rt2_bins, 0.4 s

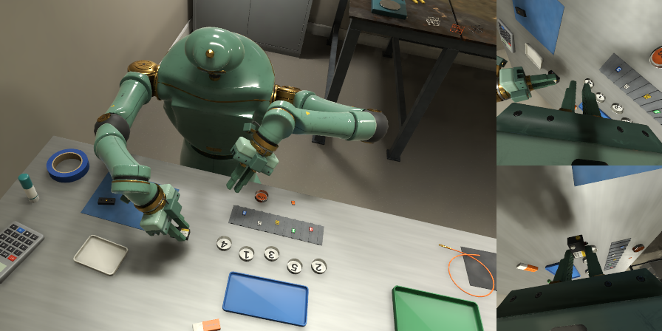R 717 18 75, -6 49 -87, -100 2 7, 24. L 588 125 126, 43 -41 -80, -12 86 -50, 13. Camera 1233 167 908, -68 -2 -73, -14 99 10

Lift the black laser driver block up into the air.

0 129 126 153 134 156 79 222 142 102 140 92 94 150 225
